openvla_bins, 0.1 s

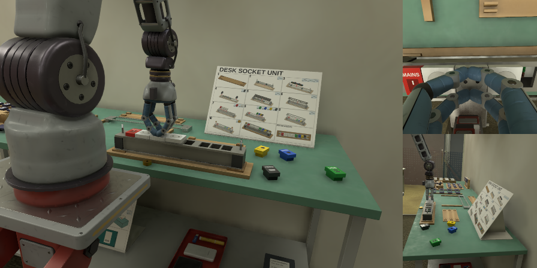R -125 -11 793, -5 95 31, 96 13 -26, 0, tips 18 -8 144, 18 3 143, -18 5 144, -18 -6 144. Base. Camera 322, 4 -95 -30

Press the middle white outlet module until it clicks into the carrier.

130 125 127 128 128 128 0 128 122 132 128 138 133 128 138 133 128 118 133 128 128 128
